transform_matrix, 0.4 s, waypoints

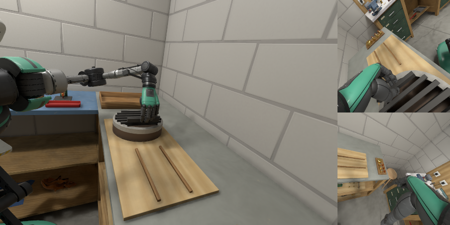R 422 -87 1193, 0 0 -100, 100 0 0, 96, tips 15 -12 123, 21 106 124, 4 106 125, -13 107 122, -28 104 102. L 477 410 960, -13 13 -98, -57 80 18, 8, tips 15 -34 124, 22 -57 126, 4 -57 125, -12 -55 122, -28 -54 110. Camera 749 -211 1239, -23 91 -33, 94 30 15
right matrix: 0.002 1.000 -0.002 0.422 1.000 -0.002 0.002 -0.087 0.002 -0.002 -1.000 1.193; gripper: 0.096; thumb: 0.015 -0.012 0.123; index: 0.021 0.106 0.124; middle: 0.004 0.106 0.125; ring: -0.013 0.107 0.122; little: -0.028 0.104 0.102
left matrix: -0.808 -0.574 -0.132 0.477 -0.588 0.798 0.130 0.410 0.031 0.183 -0.983 0.960; gripper: 0.008; thumb: 0.015 -0.034 0.124; index: 0.022 -0.057 0.126; middle: 0.004 -0.057 0.125; ring: -0.012 -0.055 0.122; little: -0.028 -0.054 0.110

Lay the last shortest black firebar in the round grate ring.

right matrix: 0.003 1.000 -0.002 0.422 1.000 -0.003 0.002 -0.087 0.002 -0.002 -1.000 1.193
left matrix: -0.803 -0.581 -0.135 0.477 -0.596 0.791 0.138 0.409 0.027 0.191 -0.981 0.959; gripper: 0.000; thumb: 0.016 -0.049 0.120; index: 0.021 -0.048 0.122; middle: 0.004 -0.054 0.124; ring: -0.012 -0.052 0.121; little: -0.027 -0.053 0.110
